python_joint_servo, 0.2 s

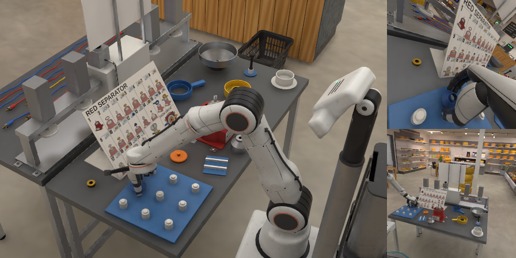R joints -3 21 116 -71 44 96, 623 -83 795, 0 -1 -100, 53 -85 1, 54, tips 21 28 177, 34 102 178, 9 104 178, -14 57 87, -30 57 78. Torso joints 424. Base. Camera -19 950 2086, 29 -71 -65, -93 -38 0
arm.servo_j([-0.045, 0.373, 2.024, -1.237, 0.776, 1.668])
arm.gripper.move(0.054)
arm.move_thumb(0.021, 0.028, 0.177)
arm.move_index(0.034, 0.102, 0.178)
arm.move_middle(0.009, 0.104, 0.178)
arm.move_ring(-0.014, 0.057, 0.087)
arm.move_little(-0.030, 0.057, 0.078)
torso.move(0.424)
base.move(0.000, 0.000, 0.000)

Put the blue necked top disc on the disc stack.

arm.gripper.move(0.039)
arm.move_thumb(0.021, 0.034, 0.176)
arm.move_index(0.033, 0.100, 0.177)
arm.move_middle(0.009, 0.100, 0.177)
arm.move_ring(-0.014, 0.058, 0.083)
arm.move_little(-0.030, 0.058, 0.075)
